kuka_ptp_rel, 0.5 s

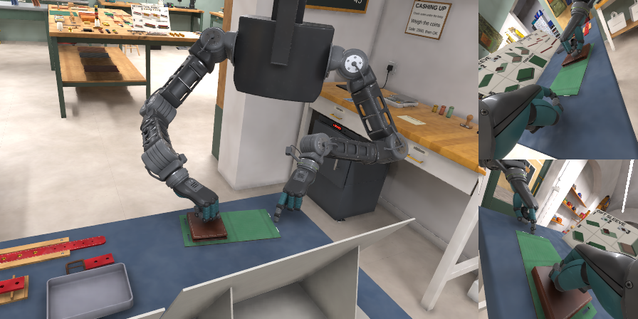R joints 38 28 -40 77 86 -60 -56, 597 -94 889, 6 27 -96, 30 91 28, 0, tips 34 65 101, 21 42 63, 6 41 64, -10 38 59. L joints 14 39 -44 124 9 -68 37, 462 116 880, 15 2 -99, -93 33 -13, 0, tips 33 -78 95, 28 -110 121, 5 -40 64, -10 -38 59. Torso joints 389. Base. Camera 1342 63 1471, -89 -12 -45, -18 98 11

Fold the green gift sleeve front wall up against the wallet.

L: PTP_REL {A1 -4.43, A2 2.21, A3 2.67, A4 -0.28, A5 -0.28, A6 12.25, A7 2.81}
